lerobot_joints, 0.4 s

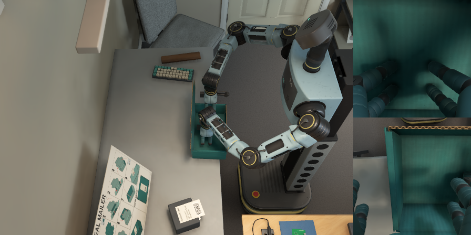R joints 68 35 -86 102 70 -85 -21, 437 -108 898, 0 -1 -100, 5 100 -1, 112, tips 19 -74 127, 19 58 132, -19 59 132, -19 -70 129. L joints 47 14 -69 78 48 -89 -37, 460 35 817, 0 0 -100, 6 100 0, 39, tips 19 28 131, 19 -27 131, -19 -27 131, -19 28 131. Torso joints 757. Base. Camera 530 951 2409, 4 -55 -83, -100 -1 -5
{"right_j1.pos": 67.8, "right_j2.pos": 35.3, "right_j3.pos": -86.2, "right_j4.pos": 101.7, "right_j5.pos": 70.2, "right_j6.pos": -85.5, "right_j7.pos": -20.8, "right_grip.pos": 100, "right_thumb_x.pos": 19.5, "right_thumb_y.pos": -74.2, "right_thumb_z.pos": 127.4, "right_index_x.pos": 18.6, "right_index_y.pos": 58.3, "right_index_z.pos": 132.1, "right_middle_x.pos": -18.6, "right_middle_y.pos": 58.6, "right_middle_z.pos": 132.1, "right_ring_x.pos": -18.6, "right_ring_y.pos": -69.7, "right_ring_z.pos": 129.1, "left_j1.pos": 46.7, "left_j2.pos": 13.9, "left_j3.pos": -68.6, "left_j4.pos": 78.0, "left_j5.pos": 47.6, "left_j6.pos": -88.5, "left_j7.pos": -36.8, "left_grip.pos": 35, "left_thumb_x.pos": 18.8, "left_thumb_y.pos": 28.1, "left_thumb_z.pos": 130.9, "left_index_x.pos": 18.6, "left_index_y.pos": -26.9, "left_index_z.pos": 130.6, "left_middle_x.pos": -18.6, "left_middle_y.pos": -27.2, "left_middle_z.pos": 130.5, "left_ring_x.pos": -18.6, "left_ring_y.pos": 28.0, "left_ring_z.pos": 130.6, "t1.pos": 756.7, "forward.pos": 0.0, "left.pos": 0.0, "turn_left.pos": 0.0}

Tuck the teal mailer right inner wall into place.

{"right_j1.pos": 68.8, "right_j2.pos": 53.3, "right_j3.pos": -82.1, "right_j4.pos": 113.2, "right_j5.pos": 74.9, "right_j6.pos": -86.5, "right_j7.pos": -27.9, "right_grip.pos": 100, "right_thumb_x.pos": 18.4, "right_thumb_y.pos": -66.9, "right_thumb_z.pos": 130.4, "right_index_x.pos": 18.6, "right_index_y.pos": 65.7, "right_index_z.pos": 130.8, "right_middle_x.pos": -18.6, "right_middle_y.pos": 65.9, "right_middle_z.pos": 130.9, "right_ring_x.pos": -18.6, "right_ring_y.pos": -66.8, "right_ring_z.pos": 130.8, "left_j1.pos": 49.5, "left_j2.pos": 7.5, "left_j3.pos": -69.2, "left_j4.pos": 66.7, "left_j5.pos": 43.8, "left_j6.pos": -82.3, "left_j7.pos": -38.1, "left_grip.pos": 35, "left_thumb_x.pos": 18.7, "left_thumb_y.pos": 27.8, "left_thumb_z.pos": 131.4, "left_index_x.pos": 18.6, "left_index_y.pos": -28.0, "left_index_z.pos": 131.2, "left_middle_x.pos": -18.6, "left_middle_y.pos": -27.4, "left_middle_z.pos": 131.0, "left_ring_x.pos": -18.6, "left_ring_y.pos": 27.5, "left_ring_z.pos": 131.4, "t1.pos": 756.9, "forward.pos": 0.0, "left.pos": -0.2, "turn_left.pos": 0.0}
